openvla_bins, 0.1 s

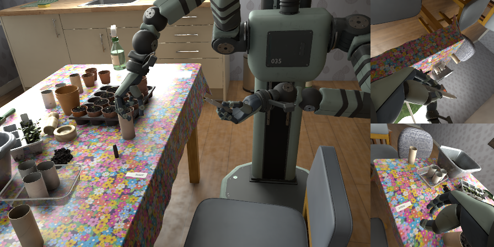R -143 -26 900, 32 92 21, -93 35 -9, 24, tips 13 21 105, 20 58 105, 5 57 105, -8 34 55. L 102 -43 849, -78 -23 -58, 53 -74 -41, 3, tips 12 -31 105, 20 -45 106, 5 -48 106, -9 -36 49. Camera 548, -7 -87 -48

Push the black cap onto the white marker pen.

118 132 132 136 115 133 78 128 128 128 128 128 128 128 128 128 128 128 128 128 128 128 128 128 128 0 128 128 128 128 128 128 128 128 128 128 128 128
